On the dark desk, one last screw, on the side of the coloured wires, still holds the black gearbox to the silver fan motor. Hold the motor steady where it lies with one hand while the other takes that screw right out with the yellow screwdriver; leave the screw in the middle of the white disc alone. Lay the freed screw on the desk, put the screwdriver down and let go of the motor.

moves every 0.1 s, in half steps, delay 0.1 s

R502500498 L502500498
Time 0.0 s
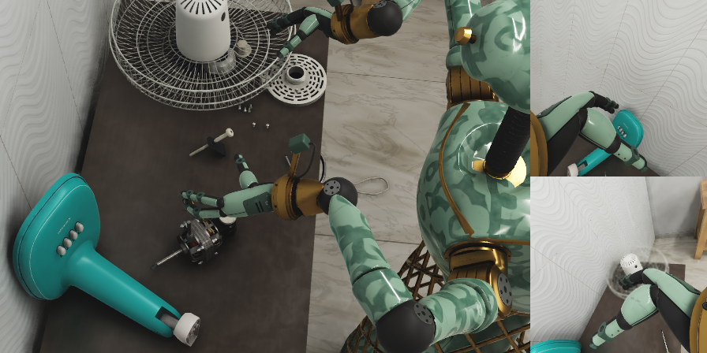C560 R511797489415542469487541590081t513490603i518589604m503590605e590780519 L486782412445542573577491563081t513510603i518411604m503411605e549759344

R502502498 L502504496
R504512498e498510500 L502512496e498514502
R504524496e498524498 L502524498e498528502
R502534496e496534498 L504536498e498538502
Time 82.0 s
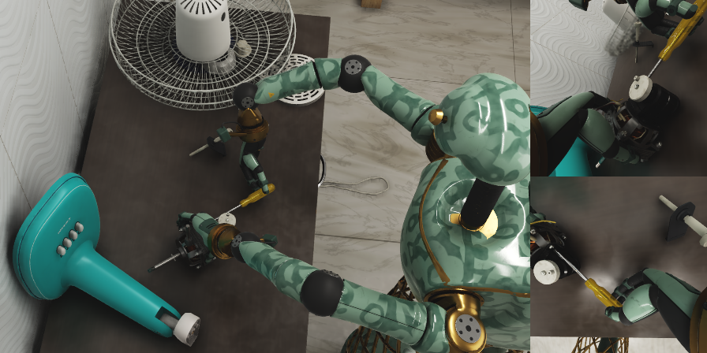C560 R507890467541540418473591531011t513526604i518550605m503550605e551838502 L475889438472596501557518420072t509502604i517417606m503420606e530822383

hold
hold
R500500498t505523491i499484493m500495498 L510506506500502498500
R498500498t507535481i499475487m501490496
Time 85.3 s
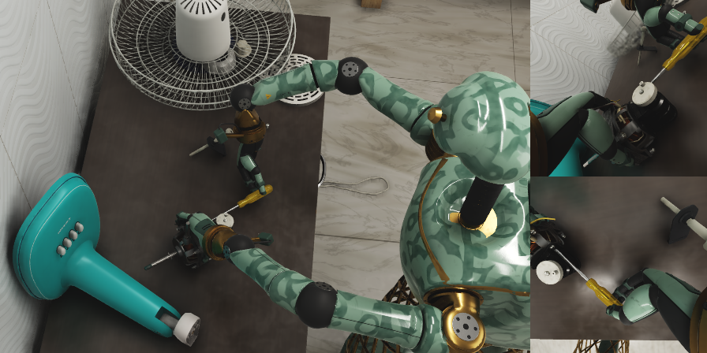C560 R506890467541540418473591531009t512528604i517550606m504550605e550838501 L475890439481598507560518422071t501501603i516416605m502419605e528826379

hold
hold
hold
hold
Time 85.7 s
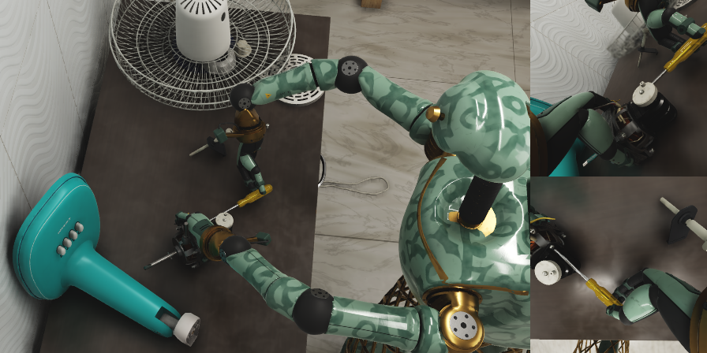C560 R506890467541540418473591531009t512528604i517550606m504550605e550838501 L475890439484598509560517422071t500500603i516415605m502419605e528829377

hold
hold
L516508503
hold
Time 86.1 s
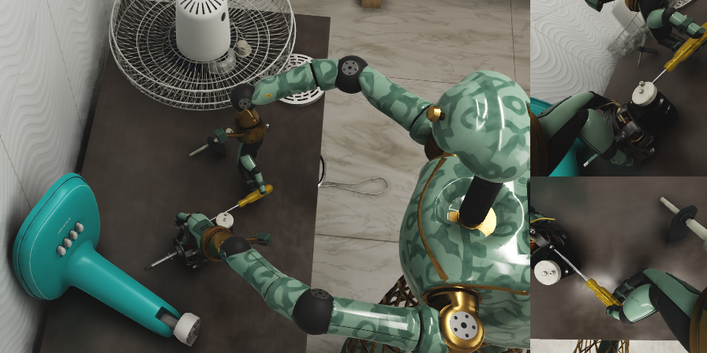C560 R506890467541540418473591531009t512528604i517550606m504550605e550838501 L475890439484598509560517422071t501500603i516415605m503419605e528829376

hold
hold
hold
hold
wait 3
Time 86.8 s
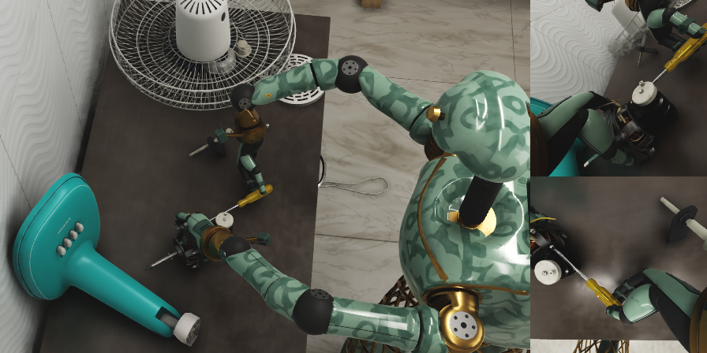C560 R506890467541540418473591531009t512528604i517550606m504550605e550838501 L475890439484598509560517422071t502500603i516415605m503419605e528829376

Rt510537477i499471483m500487493
hold
R498496492 L518508503502504498500
R498496492502500504500 L518510503502504496500
R498494492514500510500 L516510503502504496500
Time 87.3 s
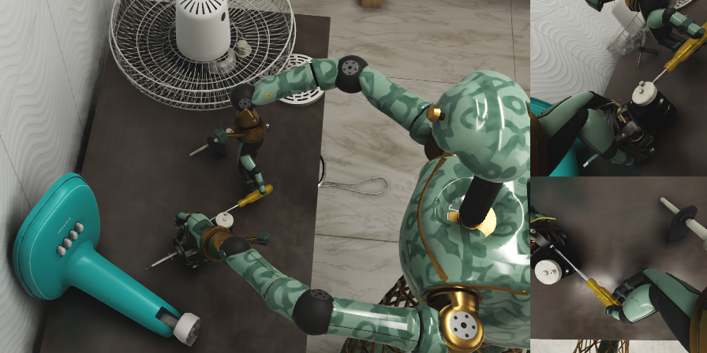C560 R506890467541540418473591531009t513528604i517549605m503550605e550838501 L475890439485598510560517422071t501500603i516415605m502419605e528829376

R498492490525502519500
R498490490531502523500
R498490490531502523500
R498492490531502523500
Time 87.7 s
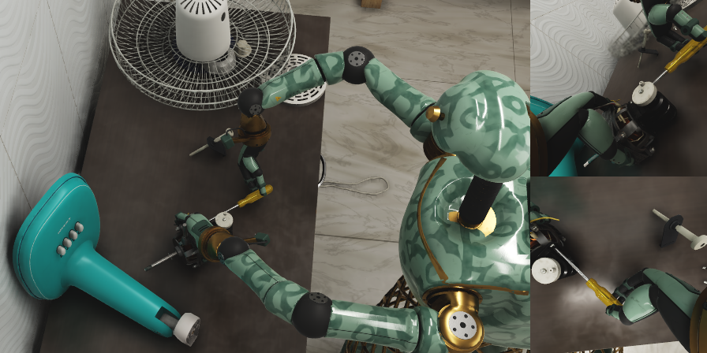C560 R506890467536557426464582545009t513528604i517550605m503550605e553832504 L475890439486598511560517422071t501500603i516415605m502419605e527830376

R498492490533502523500
R498492490533502523500
R498492490533502523500t509535479i499469482m501485492 Lt512452491i501532502m501518498
R498492490533502523500
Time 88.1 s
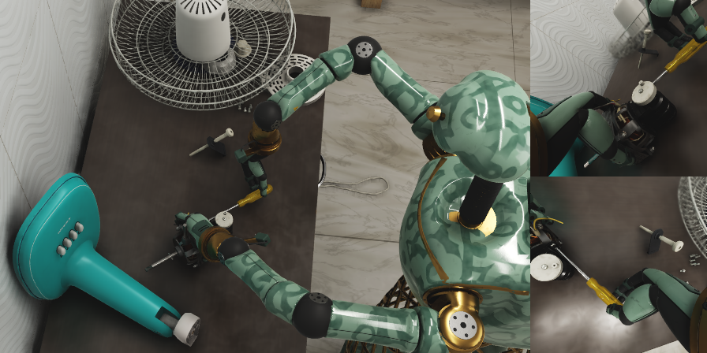C560 R506890466524578442453562563009t513530603i517551606m503551606e555826504 L475890439486598511560517422071t502500603i516415605m502419605e527830375

R498492490531502525500
R498492490531500525500
R498494488533500523500
R498494488533502523500e477490469
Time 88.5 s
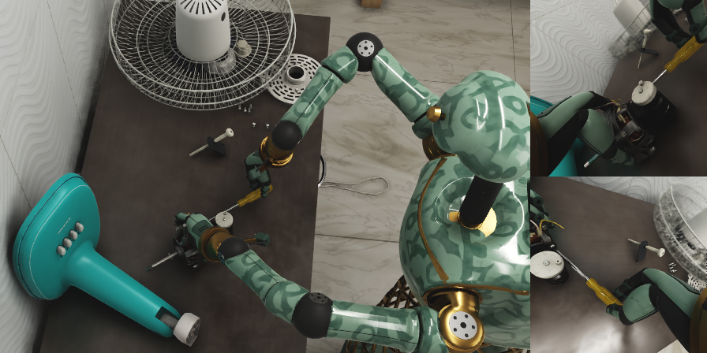C560 R507889466510592462446537576009t513529603i517551606m505551605e554820501 L475890439486598511560517422071t502500603i516415605m502419605e527830376

R498494488529502521500e477494469
R498496490516500515500
hold
hold
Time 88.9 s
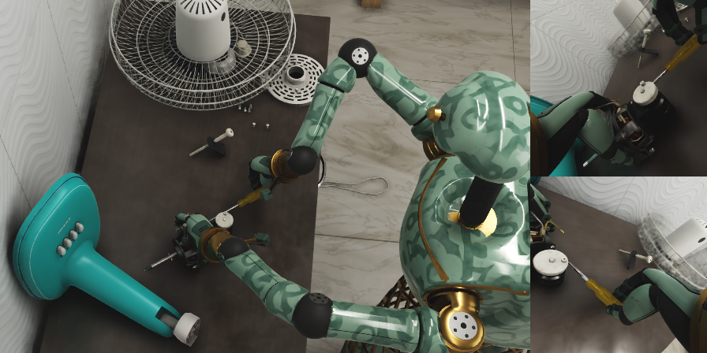C560 R507889466497598481443514581009t513529603i517550606m505550605e550818496 L475890439486598511560517422071t501500603i516415605m502419605e527830376

hold
hold
hold
hold
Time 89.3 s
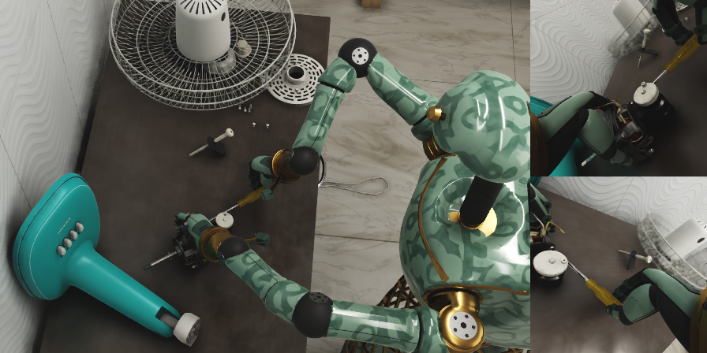C560 R507889466497598481443514581009t513529603i517550606m505550605e550818496 L475890439486598510560517422071t500500603i517415605m502419605e527830376

hold
hold
hold
hold
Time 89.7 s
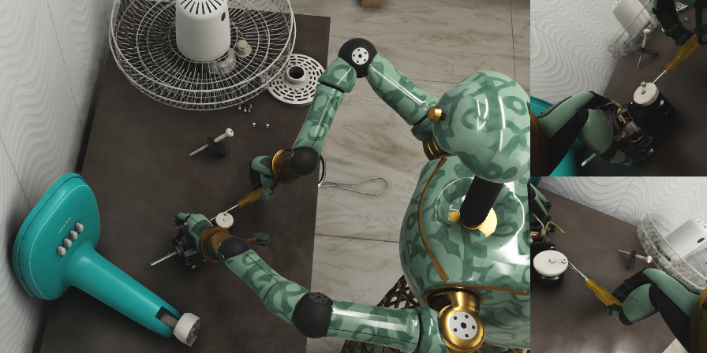C560 R507889466497598481443514581009t513529604i517550606m505550605e550818496 L475890439486598510560517422071t500500603i517415605m502419605e527830376

hold
hold
hold
hold
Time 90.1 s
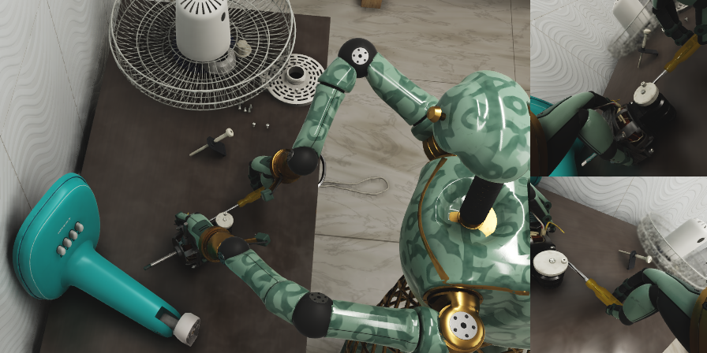C560 R507889466497598481443514581009t513529604i517550606m505550605e550818496 L475890439486598510560517422071t500500603i517415605m502419605e527830376

hold
R498498494
R500498496 L516510503498502502500
R502498498500500500500 L516510501498502504500
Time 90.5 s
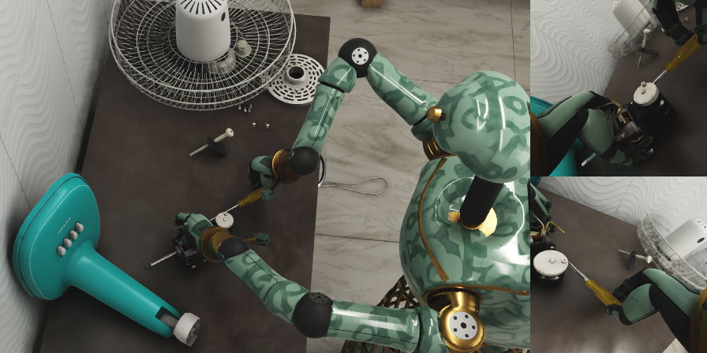C560 R507889466497598481443514581009t513529604i517550606m505550605e550818496 L475890439486598510560517422071t500500603i517415605m502419605e527830376

R502498498 L514510500496504504500
R502498498 L512510500496504504500
R502498500 L512510498496502504500
R502500500m499485492
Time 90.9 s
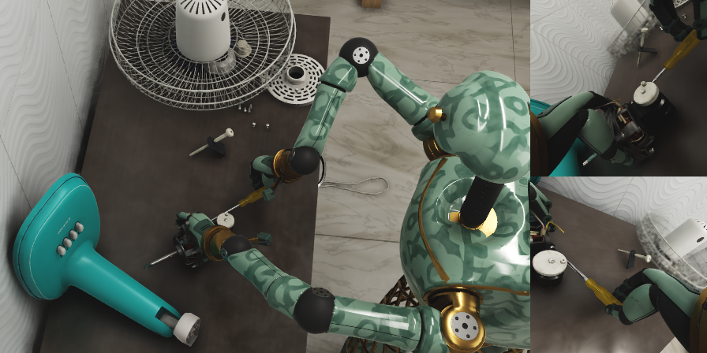C560 R508889466497598481443514581009t514528604i517550606m505550605e551818496 L475890439482598508559517421071t501500603i518415606m503419605e528828377

hold
L510510500500502500500
Rt507537478m503489494
hold
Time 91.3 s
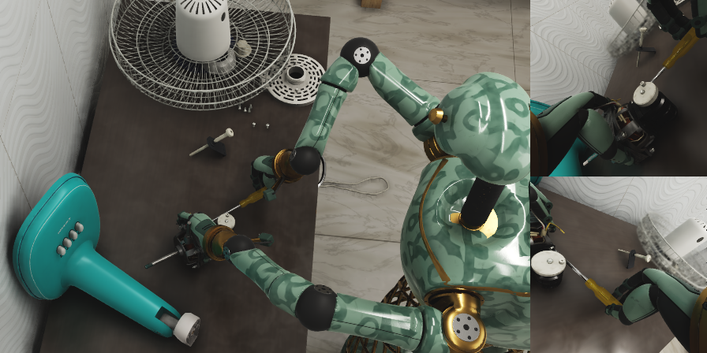C560 R508889466497598481443514581009t514528604i517549605m500549604e551818496 L476889439481598507559518421071t501500603i518415606m503419605e528827378

hold
hold
Rm502488494
hold
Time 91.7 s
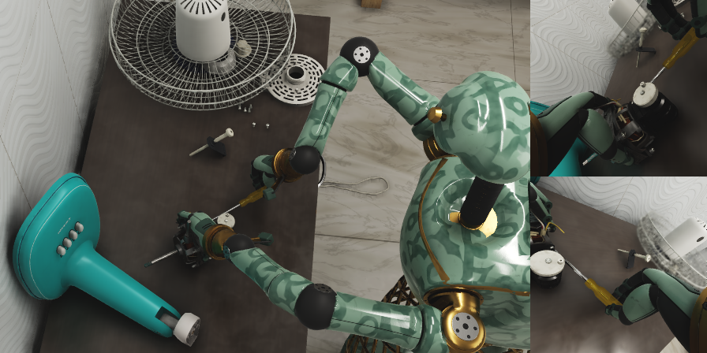C560 R508889467497598481443514581009t514528604i517549605m503549605e551818497 L476890439481598507558517421071t501500603i518415606m503419605e528827378

hold
hold
Rt506537478m500487493
hold
hold
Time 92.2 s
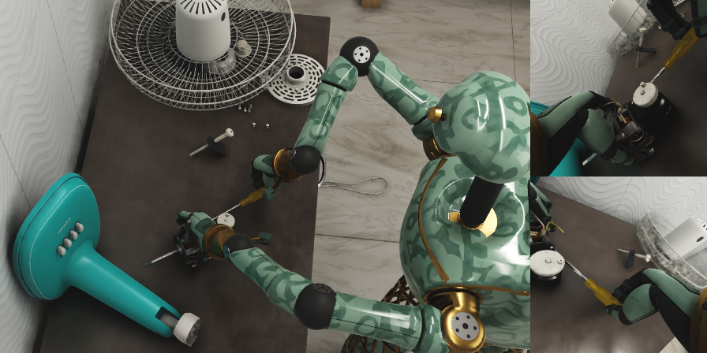C560 R508889467497598481443514581009t514528604i517549605m502549604e551818496 L476890439481598507558517421071t501500603i518415606m503419605e528827378

L510510496
R502498498m503488494
hold
hold
hold
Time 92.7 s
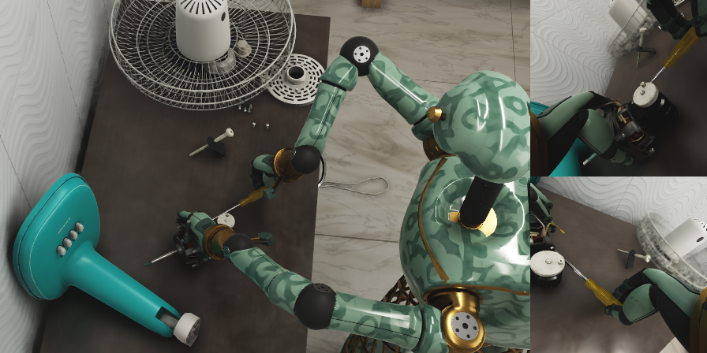C560 R508889467497598481443514581009t514528604i517549605m502549604e551817496 L476890439481598507558517421071t501500603i518415606m503419605e528827378

hold
hold
Rt505537479m501487493
hold
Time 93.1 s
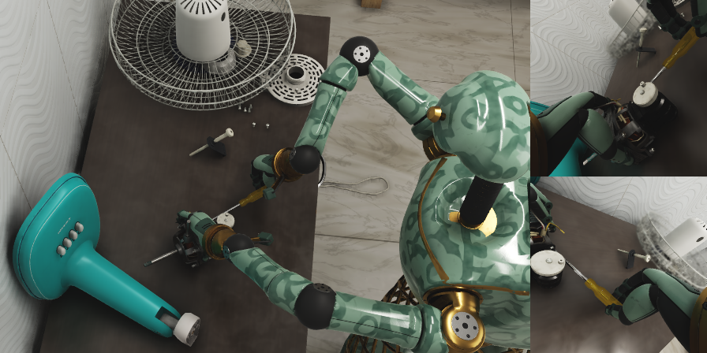C560 R508889467497598481443514581009t514528604i517549605m503549605e551817496 L475890439481598507558517421071t501500603i518415606m503419605e528827378

hold
hold
hold
hold
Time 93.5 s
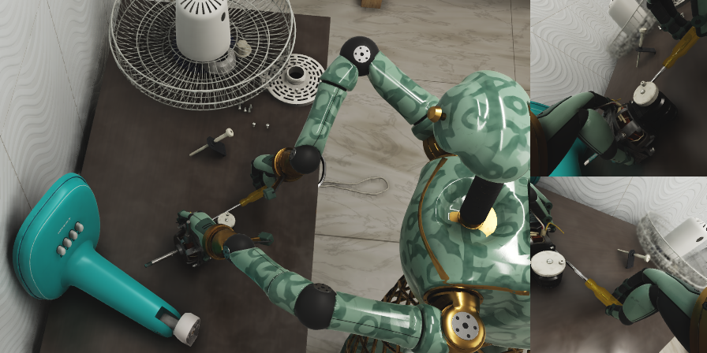C560 R508889467497598481443514581009t513528604i517549605m502549604e551817496 L476890439481598507558517421071t501500603i518415606m504419605e528827378

R500500496
hold
hold
hold
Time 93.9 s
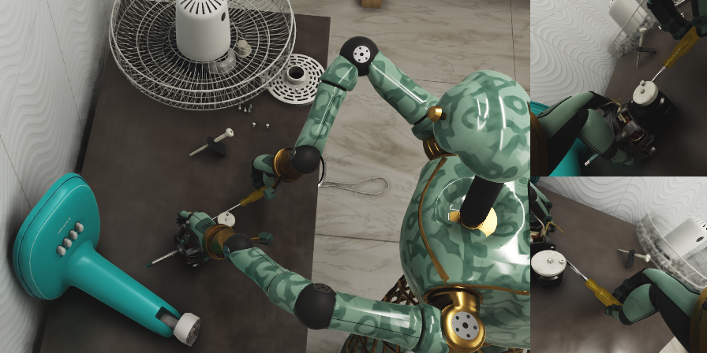C560 R508889467497598481443514581009t513528604i517549605m502549604e551817496 L476890439481598507559517421071t502500603i518415606m504419605e528827378

hold
hold
hold
hold
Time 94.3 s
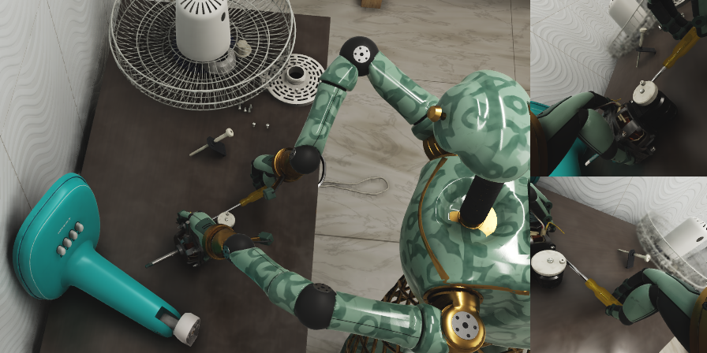C560 R508889467497598481444514581009t513528604i517549605m502549604e551817496 L476890439481598507559517421071t502500603i518415606m504419605e528827378

hold
hold
hold
hold
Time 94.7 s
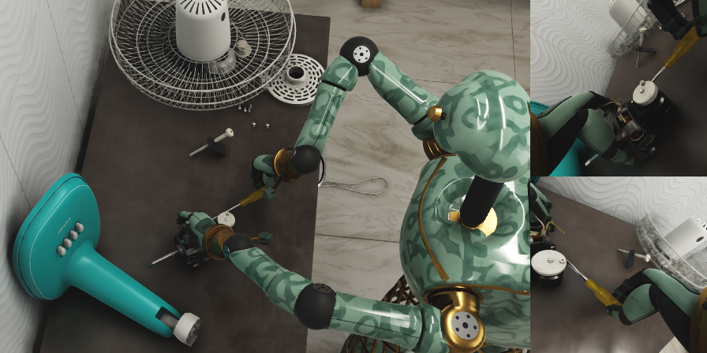C560 R508889467497598481443514581009t513528604i517549605m502549604e551817496 L476890439481598507559517421071t502500603i518415605m504419605e528827378

hold
hold
hold
Rt504537479
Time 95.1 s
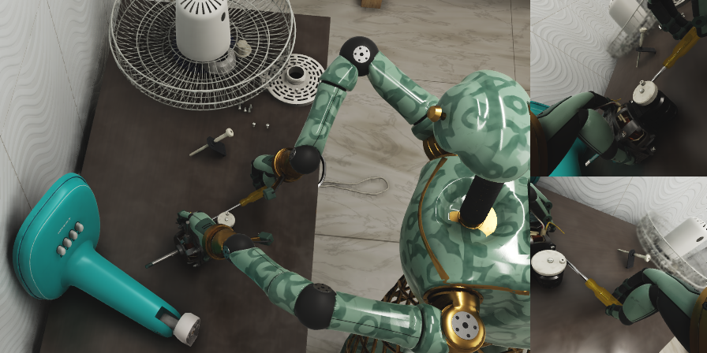C560 R508889467497598481443514581009t513528604i517549605m502549604e551817496 L476890439481598507559517421071t502500603i518415605m504419605e528827378

hold
hold
hold
hold
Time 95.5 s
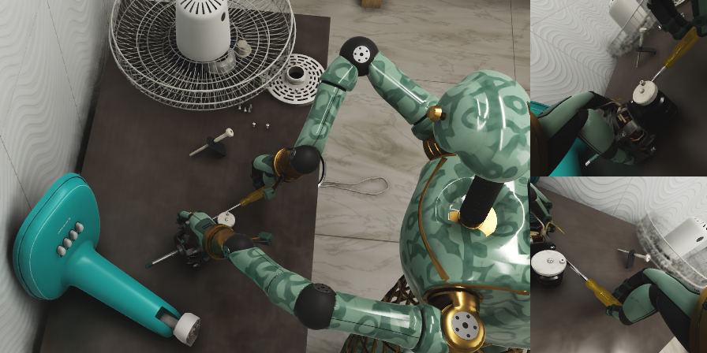C560 R508889467497598481444514581009t513528604i517549605m502549604e551817496 L476890439481598507559517421071t502500603i518415606m504419605e528827378

hold
hold
hold
hold
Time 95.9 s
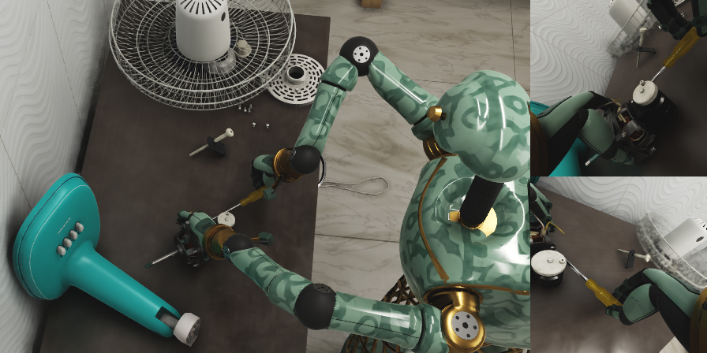C560 R508889467497598481444514581009t513528604i517549605m502549604e551817496 L476890439481598507559517421071t502500603i518415606m504419605e528827378

hold
hold
hold
hold
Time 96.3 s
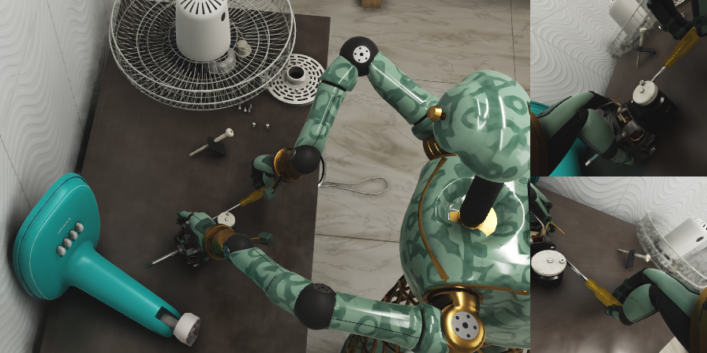C560 R508889467497598481444514581009t513528604i517549605m502549604e551817496 L476890439481598507559517421071t502500603i518415606m504419605e528827378

hold
L508510496500500498500
R498500496 L508510496502500496500
R496500496 L506510496504502494500
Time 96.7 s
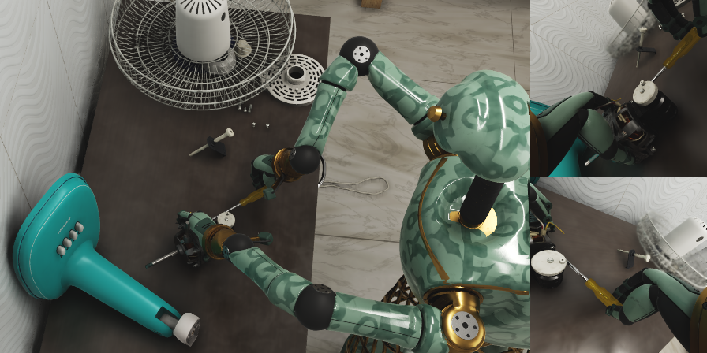C560 R508889467497598481444514581009t513528604i517549605m502549604e551817496 L476890439482598508559517421071t502500603i518415606m504419605e528827378

R496498494 L506510496504502492500
L510510498504502492500e495546484
R498498494 L510508496504502494500e495554480
R496498494 L508508492e496542486
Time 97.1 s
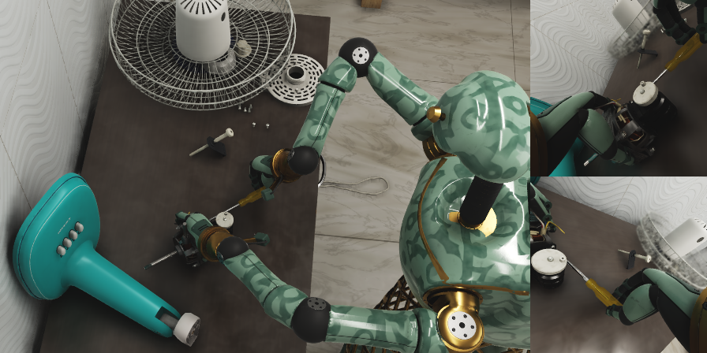C560 R507889466497598481444514581009t512528604i517549605m502549605e551818496 L475890439487599511560517421071t502500603i518415605m503419605e527833375

L506508494502500498500e498526496
R498500494e494504498 Le500518500
Re494502496
hold
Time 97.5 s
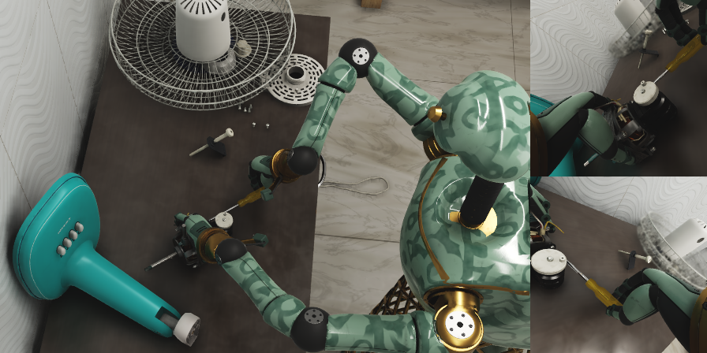C560 R507889466497598481444514581009t512528604i517549605m502549604e550818496 L475890439488599512560517422071t502500603i518415606m503419605e527838372

hold
hold
hold
hold
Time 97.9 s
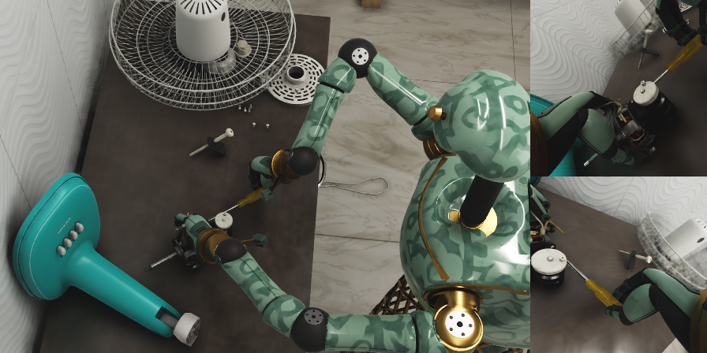C560 R507889466497598481444514581009t512528604i517549605m502549605e550818495 L475890438488599512560517422071t502500603i518415606m503419605e527838372

hold
hold
hold
hold
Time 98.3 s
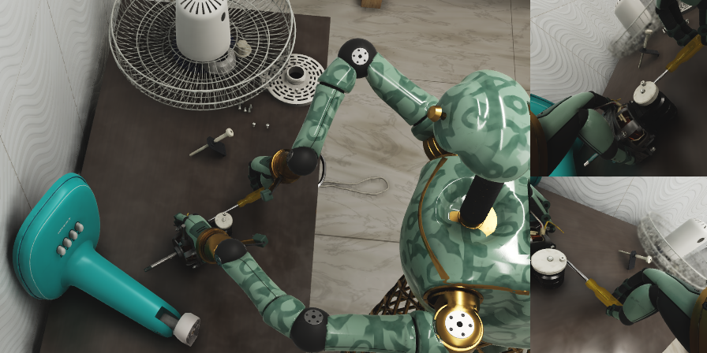C560 R507889466497598481444514581009t512528604i517549605m502549604e550818495 L475890438488599512560517422071t502500603i518415606m503419605e527838372

hold
hold
hold
hold
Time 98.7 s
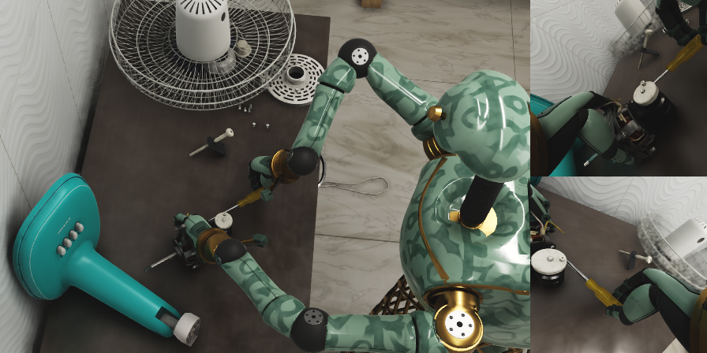C560 R507889466497598481444514581009t512528604i517549605m502549604e550818495 L475890438488599512560517422071t502500603i518415606m503419605e527838372

hold
hold
R502500498t504534482i499472484m502488494
Rt502528487i499476488m502490495
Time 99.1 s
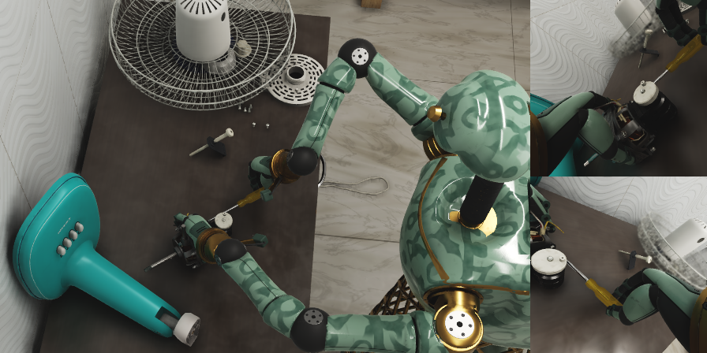C560 R507889466497598481444514581009t512528604i517549605m502549605e550818495 L475890438488599512560517422071t502500603i518415606m503419605e527838372

R504498498t502524490i499479490m501492496
R504498498t501522492i499481491m500493497
R504500498t500520493i499483492m500494497
Rt500519494i498484493m500495498
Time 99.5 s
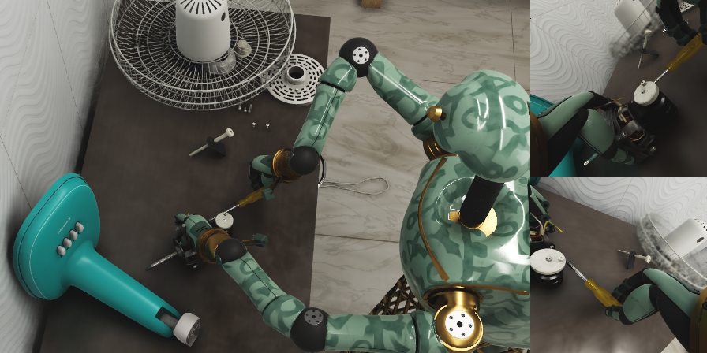C560 R507889466497598481444514581010t513526604i518549605m503549604e551817496 L475890439488599512560517422071t502500603i519415606m504419605e527838372

Rt500518494i497486494m500496498
Ri497487495m500497499
Rt500517494 L508508494500500500500
Ri501487495
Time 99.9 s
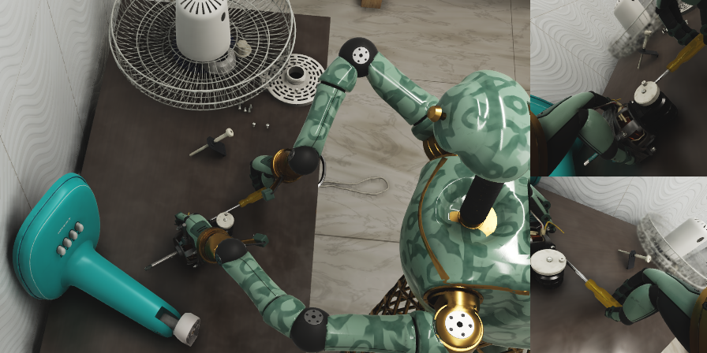C560 R507889466497598481444514581010t512525605i516548605m503549604e551818496 L475890439488599512560517422071t502500603i519415606m504419605e527838372

R502498496
hold
Rt500516495i499488495m501497499
hold
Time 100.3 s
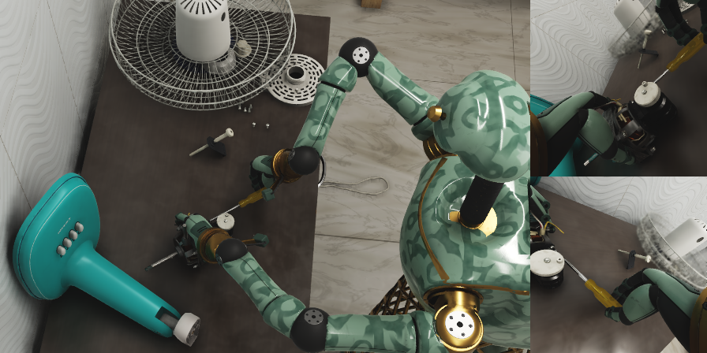C560 R507889466497598481444514581011t512525605i518548605m503549605e551817496 L475890438488599512560517422071t502500603i519415606m504419605e527838372

hold
Rt501516495
R504500498
hold
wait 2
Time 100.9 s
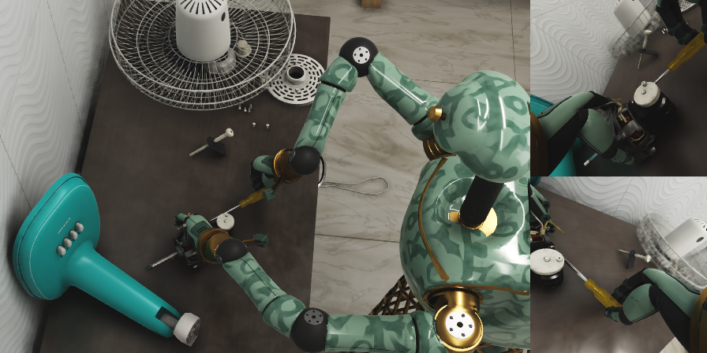C560 R507889466497598481444514581011t513525605i518548605m504549605e551817496 L475890438488599512560517422071t502500603i519415606m504419605e527838372

R500500496
R498500496
R496498494
R496498494
R496500494
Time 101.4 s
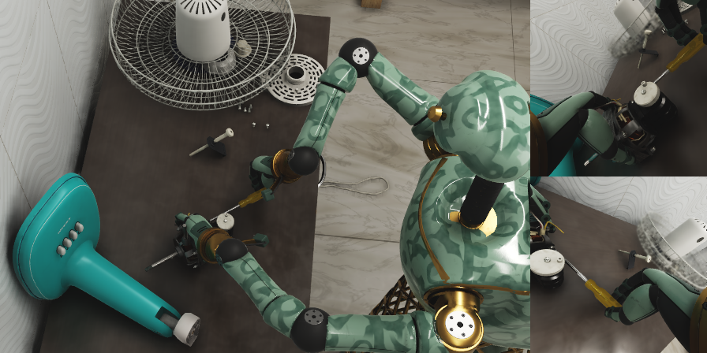C560 R507889466497598481444514581011t512525605i518548605m504549605e550817495 L475890438488599511560517422071t502500603i519415606m504419605e527838372

R496500492
R496498492
R496498494500498502500
Rt503517494 L508508498
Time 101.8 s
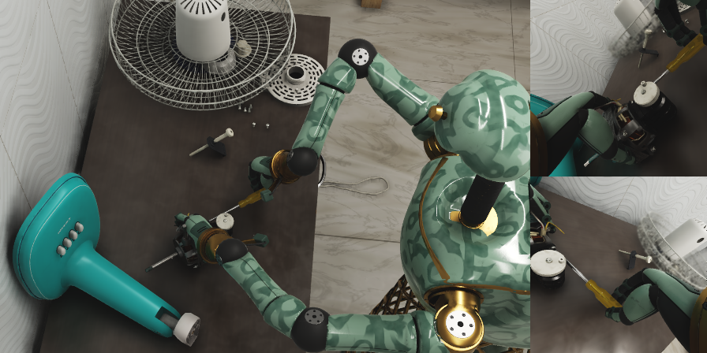C560 R507889466497598481444514581011t511525605i517548605m504549605e550817495 L475890438488599511560516422071t503500603i518415606m503419605e527838372

hold
hold
R502500496
R506500500
R508498502
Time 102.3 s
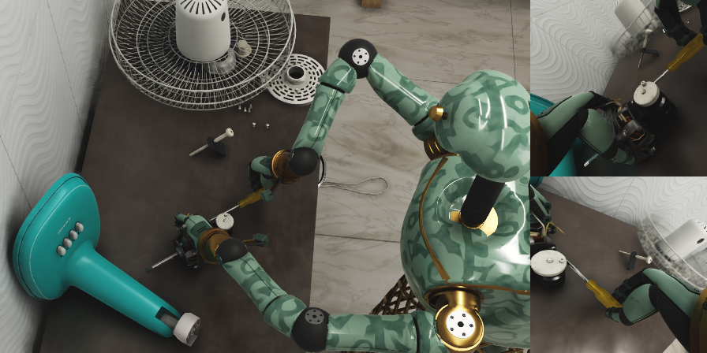C560 R507889466497598481443514581011t511525604i517548605m504549605e550818495 L475890438488599511561516422071t503500603i518415606m503419605e527838372

R508500502496498498500
R502504508478496485500
R494506512459492471500 L508508496
R492508512445494464500t503517495
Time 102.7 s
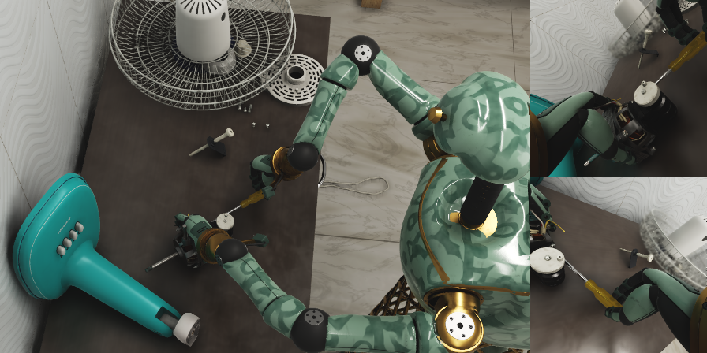C560 R507889466502597474443522579011t512525604i518548605m504549605e553818499 L475890438488599512560516422071t503500603i519415606m504419605e527838372

R494510508439498462500
R498512504437500460500
R500514502439498462500
R500510500451498470500
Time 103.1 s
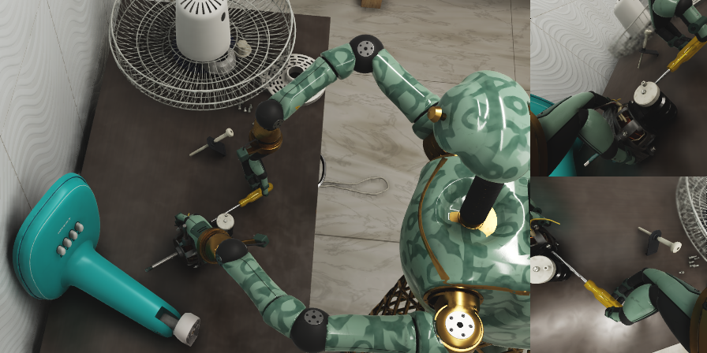C560 R506891468528571436455569557011t512525605i518548605m504549605e555828505 L475890438488599511560516422071t503500603i519415606m504419605e527838372

R502506498465500479500
R502502496480500487500
L508508498
R504500496
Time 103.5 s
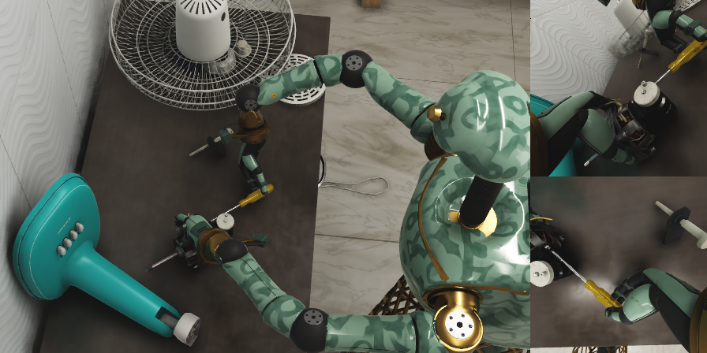C560 R506891468539544419469589534011t512525605i518548605m504549605e552836503 L475890438488599512560516422071t503500603i519415606m504419605e527838372

Rt504517494
hold
R504500500
hold
